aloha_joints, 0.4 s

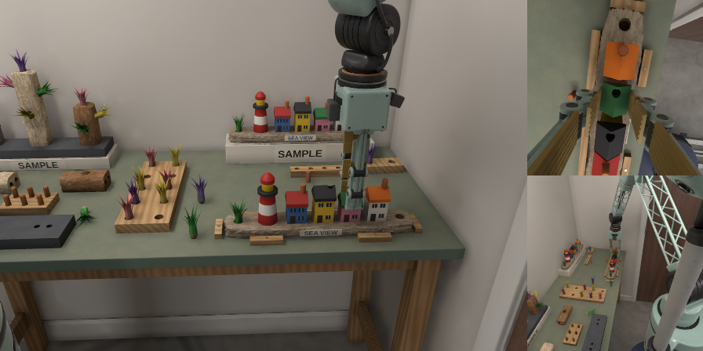R joints 14 44 105 0 31 32, 771 -189 90, 0 0 -100, -73 -69 0, 43. Torso joints 144. Base. Camera 55 -567 544, 67 58 -46, 66 -76 -1
[0.250, 0.769, 1.834, -0.003, 0.535, 0.566, 0.24, 0.144, 0.000, 0.000, 0.000]

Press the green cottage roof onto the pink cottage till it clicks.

[0.250, 0.763, 1.834, -0.003, 0.542, 0.566, 0.19, 0.144, 0.000, 0.000, 0.000]
